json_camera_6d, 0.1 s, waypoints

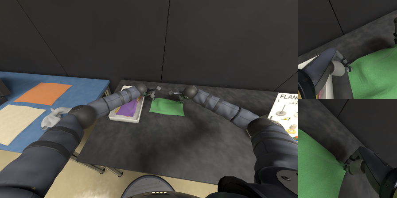R 242 18 753, 9 68 73, 15 -74 66, 0, tips 14 39 125, 16 52 126, 6 45 63, -10 43 56, -22 42 51. L 40 -1 773, 30 67 68, -15 73 -66, 0, tips 16 -38 125, 17 -52 126, 7 -45 62, -10 -42 56, -22 -42 51. Base. Head -8 46. Camera 582, 0 -70 -72
{"right": {"position": [0.242, 0.018, 0.753], "rotation": [-0.985, -0.047, 0.164, 0.145, -0.736, 0.661], "gripper": 0.000, "thumb": [0.014, 0.039, 0.125], "index": [0.016, 0.052, 0.126], "middle": [0.006, 0.045, 0.063], "ring": [-0.010, 0.043, 0.056], "little": [-0.022, 0.042, 0.051]}, "left": {"position": [0.040, -0.001, 0.773], "rotation": [0.942, -0.103, -0.320, -0.145, 0.733, -0.664], "gripper": 0.000, "thumb": [0.016, -0.038, 0.125], "index": [0.017, -0.052, 0.126], "middle": [0.007, -0.045, 0.062], "ring": [-0.010, -0.042, 0.056], "little": [-0.022, -0.042, 0.051]}, "base": [0.000, 0.000, 0.000], "head": [-0.141, 0.802]}

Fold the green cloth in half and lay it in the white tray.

{"right": {"position": [0.242, 0.016, 0.758], "rotation": [-0.985, -0.045, 0.166, 0.144, -0.740, 0.657], "gripper": 0.000, "thumb": [0.018, 0.064, 0.115], "index": [0.022, 0.028, 0.115], "middle": [0.006, 0.045, 0.063], "ring": [-0.011, 0.044, 0.055], "little": [-0.021, 0.041, 0.052]}, "left": {"position": [0.041, -0.003, 0.780], "rotation": [0.941, -0.108, -0.320, -0.141, 0.736, -0.662], "gripper": 0.001, "thumb": [0.018, -0.061, 0.115], "index": [0.020, -0.030, 0.116], "middle": [0.007, -0.044, 0.063], "ring": [-0.010, -0.042, 0.057], "little": [-0.021, -0.041, 0.052]}, "base": [0.000, 0.000, 0.000], "head": [-0.129, 0.801]}
